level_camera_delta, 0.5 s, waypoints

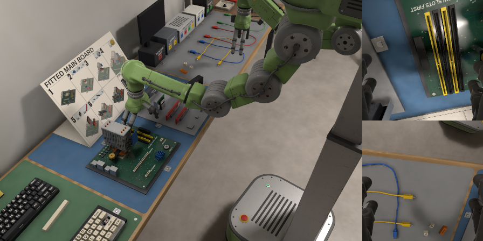R 262 772 1324, 0 100 0, -32 0 -95, 126, tips 18 -74 147, 18 74 147, -18 74 147, -18 -74 147. L -179 885 916, -2 100 1, -69 0 -72, 126, tips 12 75 146, 18 -74 147, -18 -74 146, -18 74 147. Base. Camera 930, -1 69 72, 100 2 0

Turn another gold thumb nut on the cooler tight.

R501499499500500500500 L511503494498491498500t516500499i500500500m500500500 B500500500
